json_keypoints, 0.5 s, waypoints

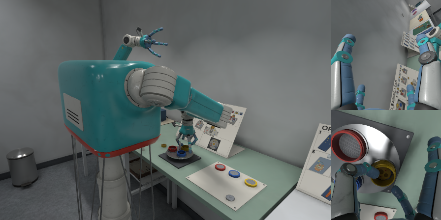R 437 -31 55, 0 1 -100, 83 -56 -1, 34, tips 0 -24 111, 88 0 115, 0 23 111, -87 0 115. L 432 189 614, 37 -93 -7, -93 -37 5, 126, tips 0 73 123, 73 0 123, 0 -73 123, -73 0 123. Base. Camera -322 -720 532, 64 73 -26, 75 -66 0
{"right": {"points": [437.8, -33.1, 174.8, 415.1, -16.5, 55.1, 459.7, -46.3, 54.5], "thumb": [0.0, -23.8, 111.3], "index": [87.5, 0.0, 115.2], "middle": [0.0, 23.3, 110.9], "ring": [-87.2, 0.0, 115.0]}, "left": {"points": [388.1, 300.4, 622.6, 364.5, 161.9, 617.9, 499.9, 216.2, 610.4], "thumb": [0.0, 72.7, 123.1], "index": [72.8, 0.0, 123.1], "middle": [0.0, -72.8, 123.1], "ring": [-72.8, 0.0, 123.1]}, "base": [0.0, 0.0, 0.000]}

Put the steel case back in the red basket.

{"right": {"points": [419.7, -100.9, 200.1, 423.2, -68.1, 80.5, 474.6, -103.5, 88.9], "thumb": [0.0, -27.8, 111.2], "index": [95.9, 0.0, 108.6], "middle": [0.0, 28.3, 110.9], "ring": [-95.5, 0.0, 109.6]}, "left": {"points": [388.3, 300.3, 622.6, 364.7, 161.9, 617.8, 500.1, 216.2, 610.5]}, "base": [0.1, 0.0, 0.000]}
